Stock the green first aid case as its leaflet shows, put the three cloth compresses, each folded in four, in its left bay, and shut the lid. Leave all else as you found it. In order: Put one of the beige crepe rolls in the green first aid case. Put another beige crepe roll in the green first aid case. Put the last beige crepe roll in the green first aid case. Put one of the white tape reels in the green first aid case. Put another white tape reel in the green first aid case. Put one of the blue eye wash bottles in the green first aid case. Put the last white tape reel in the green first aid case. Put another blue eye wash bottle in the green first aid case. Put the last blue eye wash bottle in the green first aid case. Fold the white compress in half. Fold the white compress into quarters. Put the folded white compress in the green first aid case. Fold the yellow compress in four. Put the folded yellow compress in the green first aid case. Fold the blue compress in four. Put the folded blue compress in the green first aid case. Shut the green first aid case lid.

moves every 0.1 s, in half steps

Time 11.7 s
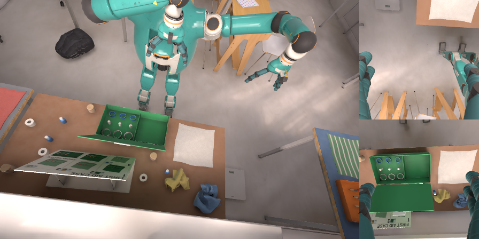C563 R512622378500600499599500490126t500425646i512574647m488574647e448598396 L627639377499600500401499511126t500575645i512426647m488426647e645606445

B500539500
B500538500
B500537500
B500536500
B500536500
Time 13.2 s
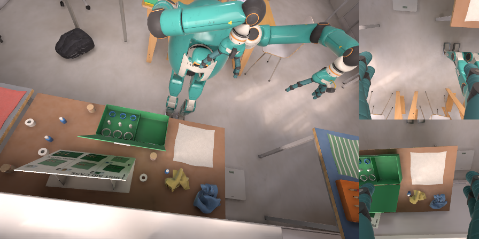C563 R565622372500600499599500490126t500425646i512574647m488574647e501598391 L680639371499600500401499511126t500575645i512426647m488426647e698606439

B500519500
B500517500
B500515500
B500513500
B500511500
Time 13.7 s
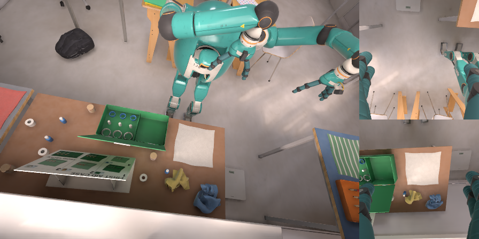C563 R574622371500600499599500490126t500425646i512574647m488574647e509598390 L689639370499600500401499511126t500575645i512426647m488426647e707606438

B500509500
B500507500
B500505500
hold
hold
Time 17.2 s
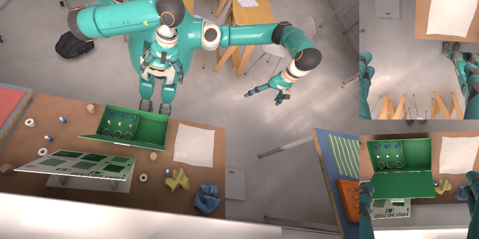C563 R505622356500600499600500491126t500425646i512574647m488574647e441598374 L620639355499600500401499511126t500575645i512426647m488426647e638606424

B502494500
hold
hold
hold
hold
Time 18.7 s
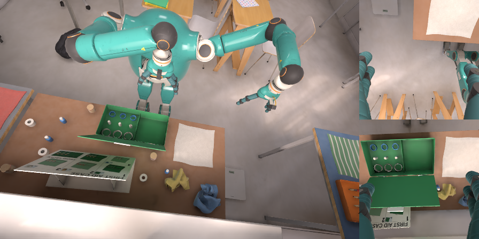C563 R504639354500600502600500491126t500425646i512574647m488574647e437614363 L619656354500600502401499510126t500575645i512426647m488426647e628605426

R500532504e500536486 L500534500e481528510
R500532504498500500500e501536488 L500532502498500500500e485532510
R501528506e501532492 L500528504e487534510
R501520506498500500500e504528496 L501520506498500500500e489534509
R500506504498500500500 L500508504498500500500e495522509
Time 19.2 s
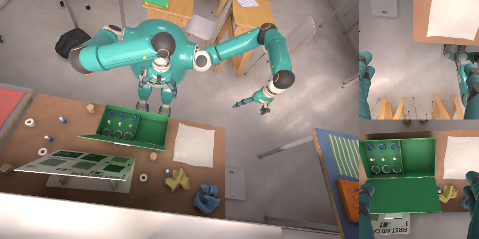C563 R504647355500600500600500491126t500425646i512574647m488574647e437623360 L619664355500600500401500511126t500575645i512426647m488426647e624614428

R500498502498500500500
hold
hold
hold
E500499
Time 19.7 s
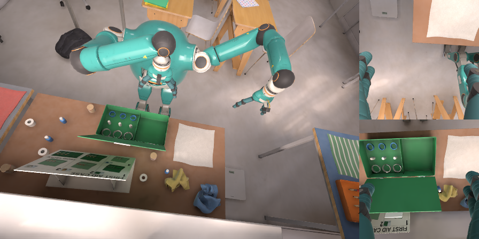C563 R504646356500600499600500491126t500425646i512574647m488574647e437623360 L619664355500600500401500510126t500575645i512426647m488426647e624615429

E500488
E500470
E500458
E500465
hold
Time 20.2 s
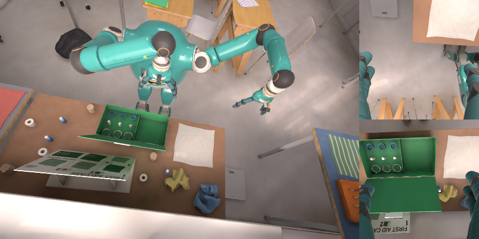C563 R504647356500600499600500491126t500425646i512574647m488574647e437623360 L619664355500600500401500510126t500575645i512426647m488426647e624615429

hold
hold
hold
hold
hold
R488504499t500502500i500498500m500498500e484496504 L496504496500496502500t500497500i500503500m500503500
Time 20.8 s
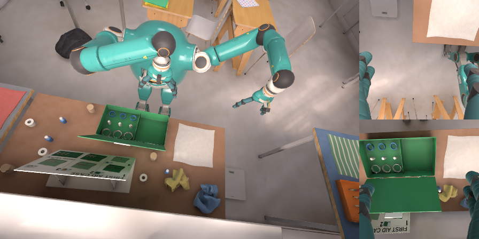C563 R504647356500600499600500491126t500425646i512574647m488574647e437623360 L619665355499600500401499510126t500575645i512426647m488426647e624615429

R473510497500498500500t500511500i500489500m500489500e463486512 L489508491502492504500t500489500i500511500m500511500e510512483
R449516496500494500500t500512500i500488500m500488500e434478524 L478516480506484503500t500488500i500512500m500512500
R427522494500492500500t500510499i500489499m500489499e413478532 L469522473511478505500t500490500i500511500m500511500
R411528494500492500500t500507499i500490499m500490499e398480544 L462526468513474507500t500492500i500511500m500511500
R403532495502492500500t500506500i500489500m500489500e399486550 L458528466513470507500t500494500i500511500m500511500
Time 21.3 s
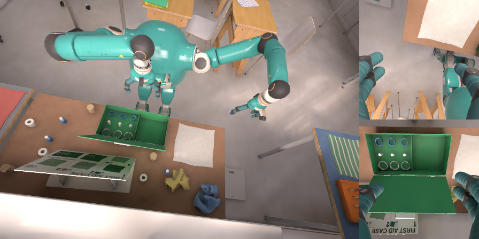C563 R485653354500600499600500497100t500440645i512557646m488557646e418618367 L611670348494600508401495491100t500560646i512443647m488443647e627618419

R401532495502492500500t500506500i500488500m500488500e406508543 L458532466513470507500t500494500i500511500m500511500
R403530495500492500500t500506500i500487500m500487500e413526536 L458530465511470507500t500494500i500511500m500511500
R409530494500492500500t500507500i500488500m500488500e423532533 L460528466511472507500t500493500i500511500m500511500e528580430
R413528494502492500500t500508500i500495500m500495500e432530536 L464526470511472507500t500492500i500510500m500510500e535622422
R411528494502492502500t500509500i500495500m500495500 L464530470513470507500t500492500i500505500m500505500e523632417
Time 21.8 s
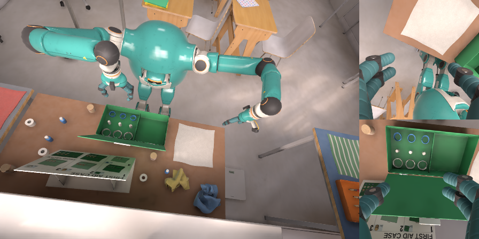C563 R460661352501600500600499504075t500450646i512542647m488542647e395624378 L600677340484597516407491463074t500550646i512459647m488459647e633638400

R407530494500492502500t500509500 L462532466513470507500t500491500i500503500m500503500e502596427
R403532495500492500500t500501500i500499500m500499500 L454528463513472507500t500495500i500501500m500501500e487548441
R401532493500492500500t500505500i500493500m500493500 L456530467513470507500t500496499i500507499m500507499e485526453
R403530493500492500500t500504500i500499500m500499500 L458528466513470507500t500499500i500501500m500501500e486518465
R403532495500492502500 L460530468513470507500t500495499i500504499m500503499
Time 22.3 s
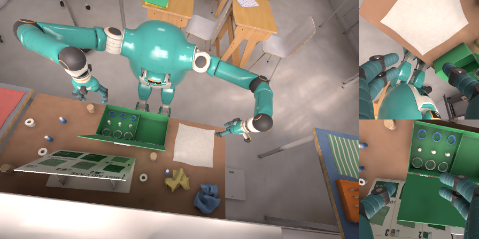C563 R433669350501600500599499512062t500458646i512537647m488537647e378632393 L589685330472593522422492438063t500543646i512463647m488463647e631653385

R403532495500492502500t500503500 L460530466513470507500t500498500i500498500m500498500
R403532495500492502500 L458532466513470507500t500498500i500498500m500498500
R403532493500492500500t500501500 L458530466511470507500
R403532495500492500500 L460530466511470507500
R407530496500492502500 L462528468513470507500
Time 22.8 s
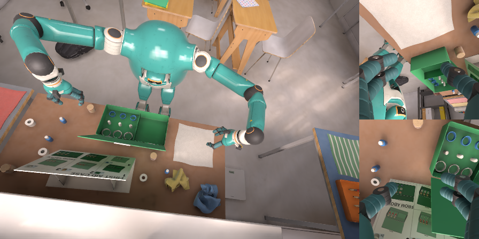C563 R407678347501600500598499520062t500460646i512539646m488539646e369638408 L577693321460588524443496418062t500540646i512461646m488461646e627661375

R415526495500492502500 L465528472511472507500
R433520495 L471520477507480505500
R457514497500496500500 L482514486504488504500
R480508498 L491506493502494502500
L498502498502496500500
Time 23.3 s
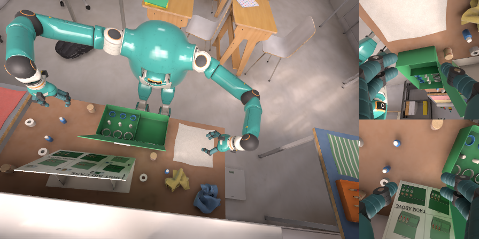C563 R394682346501600500597499524062t500460646i512539646m488539646e367639415 L572697317454586523455500410062t500540646i512461646m488461646e624665371

hold
R500500500
Lt500498500i500502500m500502500
L496504496500502500500t500497500
L487508491500504500500t500499500i500501500m500501500
L470516481500510502500t500496500i500503500m500503500
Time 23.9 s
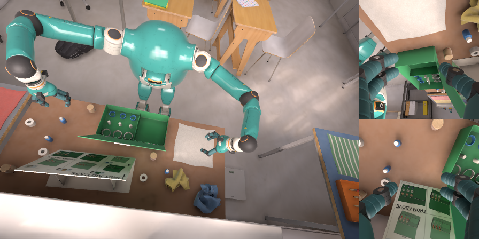C563 R394682346500600500597500524062t500460646i512539646m488539646e367639415 L570698315454586524454500411059t500538646i512463647m488462647e623666370

R500500500 L454522469500514502500t500488498i500509499m500509499
L443530462500516500500t500499500i500501500m500501500
L435532459500518500500t500502500i500500501m500500501
L433534459502518502500t500505501i500497501m500498501
L433534457500518502500i500499500m500499500e425502446
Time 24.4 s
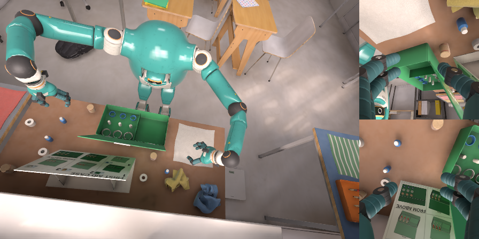C563 R394682346500600500597500524062t500460646i512539646m488539646e367639415 L553707305457584532440500420054t500536646i512465647m488465647e607672355

L435534457500518502500e422494452
L435534457500518502500
L436538465500516500500
L437542475500514500500
L438546487498512500500
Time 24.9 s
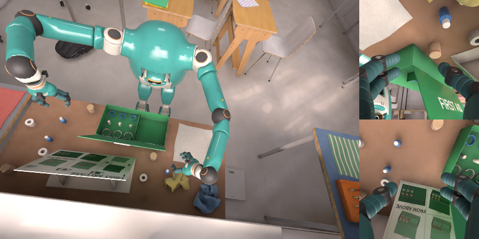C563 R394682346500600500597500524062t500460646i512539646m488539646e367639415 L536717295462583540428500430054t500536646i512465647m488465647e583673344

L439552499498510500500
L441554509498506500500
L441558515500504500500
L445556516500504500500
L449552516500504500500
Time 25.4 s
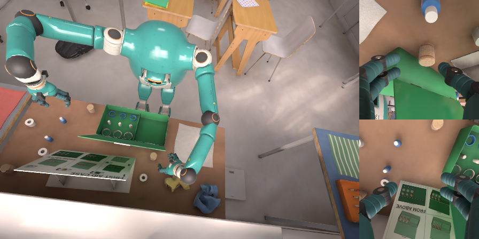C563 R394682346500600500597500524062t500460646i512539646m488539646e367639415 L520732298464584541424500435054t500536646i512465647m488465647e572680342

L461540512498504500500
L475526507
L486512504
hold
hold
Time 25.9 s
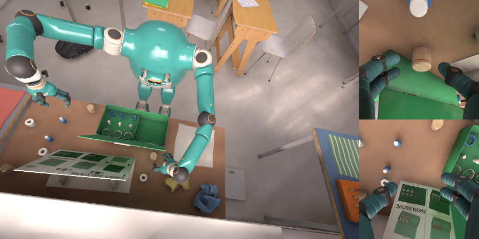C563 R394682346500600500597500524062t500460646i512539646m488539646e367639415 L515737299465584541423499436054t500536646i512465647m488465647e568683342

hold
L498502502
L496506504
L491512507
L487518512502502500500
L483520514
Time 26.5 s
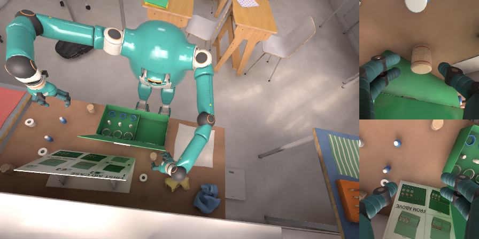C563 R394682346500600500597500524062t500460646i512539646m488539646e367639415 L513740301465584542423500437054t500536646i512465647m488465647e568685343

L481520514
L480520516
L480518518
L482516518
L484512516
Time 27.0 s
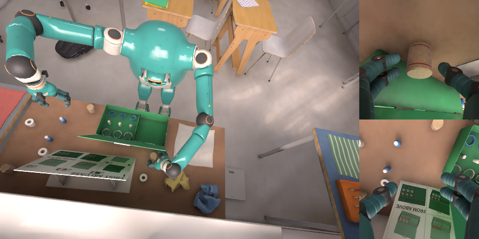C563 R394682346500600500597500524062t500460646i512539646m488539646e367639415 L507745306465584542423500437054t500536646i512465647m488465647e568688344

L487508513
L493506509
hold
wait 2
Lt500495500i500505500m500505500
hold
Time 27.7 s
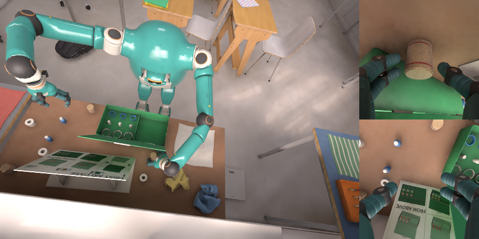C563 R394682346500600500597500524062t500460646i512539646m488539646e367639415 L506746307465584542423500437050t500534646i512467647m488467647e568690345

Lt500495500i500505500m500505500
Lt500494500i500505500m500505500
Lt500494500i500505500m500505500
Lt500494500i500505500m500505500
Lt500494500i500505500m500505500
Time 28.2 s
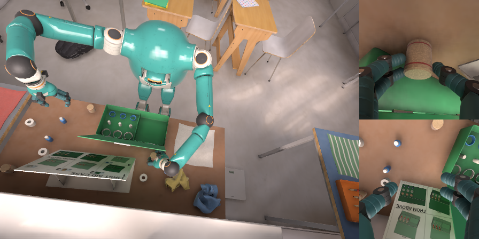C563 R394682346500600500597500524062t500460646i512539646m488539646e367639415 L506746307465584542423500437036t500527646i512473647m488474647e568690344

Lt500499500i500502500m500505500
Lt500497499m500501499
Lt500493498i500505499m500504499
Lt500488496i500508498m500506498
Lt500487496i500509497m500508498
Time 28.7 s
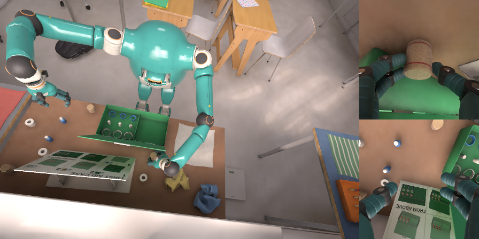C563 R394682346500600500597500524062t500460646i512539646m488539646e367639415 L506746307465584542423500437034t500525645i512474647m488475647e568690344

Li500510497m500509497
Lm500509498
hold
hold
L504490496
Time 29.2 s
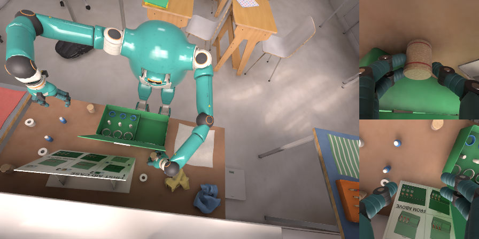C563 R394682346500600500597500524062t500460646i512539646m488539646e367639415 L506746307465584542423500437033t500525645i512474647m488475646e568690344

L509478493500498500500
L521462486500496500500
L536452480500492500500
L550446476500488500500
L560448477500482500500
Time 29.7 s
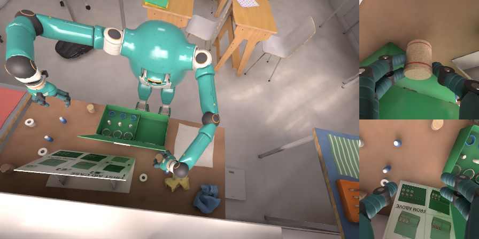C563 R394682346500600500597500524062t500460646i512539646m488539646e367639415 L515734302462584539428500431033t500525645i512474647m488475646e574685344

L562452483500478500500
L562458493500476500500
L557464506500472500500
L554468518500468500500
L553468522500466502500
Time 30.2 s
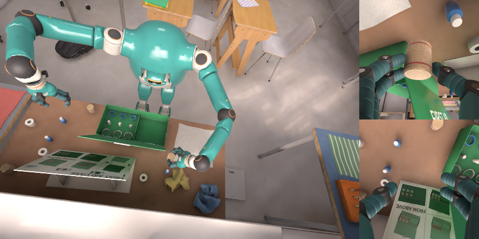C563 R394682346500600500597500524062t500460646i512539646m488539646e367639415 L531723303453584527449499414033t500525645i512474647m488475646e595681350

L551468524500466502500
L547472527502466500500
L538474532502466500500
L519480542500466500500
L500488554500468502500
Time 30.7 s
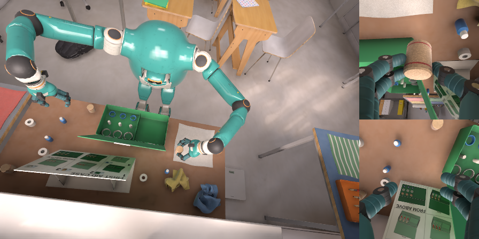C563 R394682346500600500597500524062t500460646i512539646m488539646e367639415 L540717313447584510479499402033t500525645i512474647m488475646e616676363

L487492562500468502500
L479492563500466500500
L475492563502466500500
L473494563502468502500
L460498555502470502500
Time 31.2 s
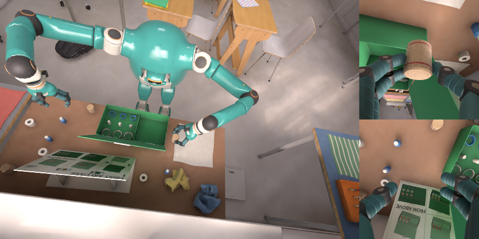C563 R394682346500600500597500524062t500460646i512539646m488539646e367639415 L533715329446584494511499401033t500525645i512474647m488475646e626670375

L444498542500470502500
L429502528500472502500
L420502519502474502500
L415504518502476500500
L413504518500474500500
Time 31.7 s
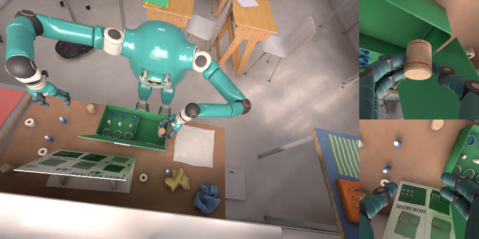C563 R394682346500600500597500524062t500460646i512539646m488539646e367639415 L513716336449584481535500406033t500525645i512474647m488475646e617676365

L413504518500474500500
L413504516500474500500
L413504514500476502500
L415506512500478502500e396526455
L414508506500482500500e397516461
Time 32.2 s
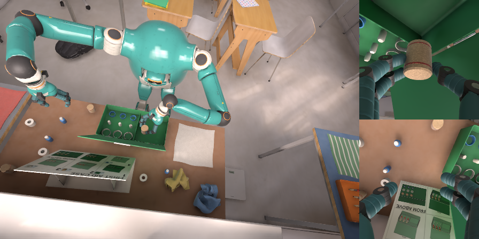C563 R394682346500600500597500524062t500460646i512539646m488539646e367639415 L489718339454583470555500416033t500525645i512474647m488475646e591687350

L415510499500486500500e398516471
L417514497500490500500e405516482
L423520497500492500500e416514489
L439530495500494500500
L459540495500496500500
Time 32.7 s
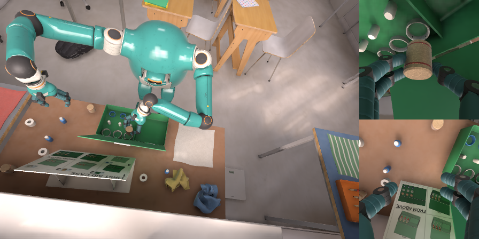C563 R394682346500600500597500524062t500460646i512539646m488539646e367639415 L469724338457584466562500421033t500525645i512474647m488475646e567691345

L479536494500498502500
L492528497
L498514498
hold
hold
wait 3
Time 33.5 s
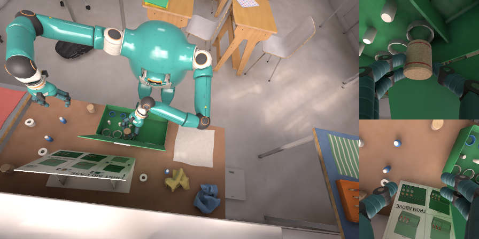C563 R394682346500600500597500524062t500460646i512539646m488539646e367639415 L467729337457584466562500422033t500525645i512474647m488475646e565695346

L500502500
L502506500
L502508500
L502510500
L500510500
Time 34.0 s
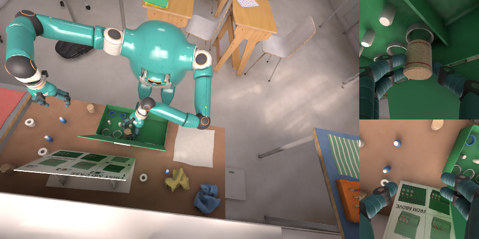C563 R394682346500600500597500524062t500460646i512539646m488539646e367639415 L468731337457584466562500422033t500525645i512474647m488475646e566696346

L500512502
L500512502
L500512500
L500510500
L500510500
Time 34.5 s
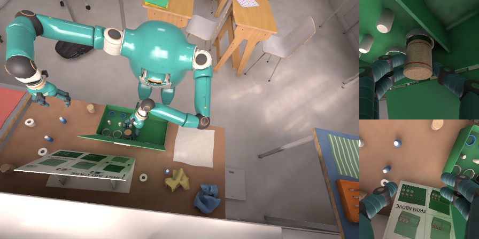C563 R394682346500600500597500524062t500460646i512539646m488539646e367639415 L468734337457584466562500422033t500525645i512474647m488475646e566697347

L500510500
L500510500
L500512500
L500512500
L500512500
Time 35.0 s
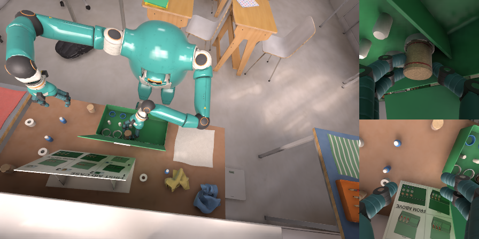C563 R394682346500600500597500524062t500460646i512539646m488539646e367639415 L467737337457583466562500422033t500525645i512475647m488475646e566699348

L500512500
L500510500
L500506502
L500504502e500496498
hold
